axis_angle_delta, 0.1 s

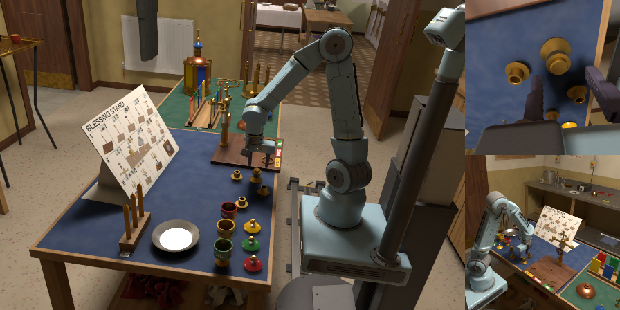R 382 -85 76, 0 0 -100, -100 0 0, 50. Base. Camera 331 1065 731, 9 -87 -48, -99 -14 6

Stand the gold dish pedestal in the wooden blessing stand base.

position: 0.0 0.0 -0.3
base: 0.0 0.0 0.0
